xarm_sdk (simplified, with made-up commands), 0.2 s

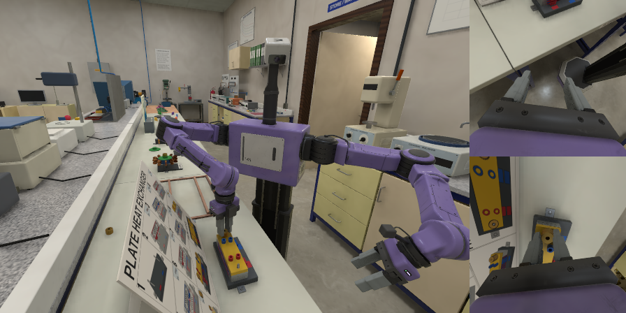R 423 -3 1012, 0 0 -100, -93 36 0, 24. L 412 415 1032, 11 -67 -74, -99 -15 -1, 67. Base. Camera 957 326 1505, -83 -45 -33, -49 87 2
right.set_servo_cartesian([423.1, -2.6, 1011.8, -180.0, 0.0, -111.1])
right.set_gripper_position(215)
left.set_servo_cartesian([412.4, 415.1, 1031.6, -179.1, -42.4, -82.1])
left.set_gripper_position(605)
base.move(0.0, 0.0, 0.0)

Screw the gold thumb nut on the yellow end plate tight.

right.set_servo_cartesian([423.1, -3.4, 1011.8, -180.0, -0.1, -88.1])
right.set_gripper_position(350)
left.set_servo_cartesian([412.5, 414.6, 1031.8, -179.1, -42.4, -82.1])
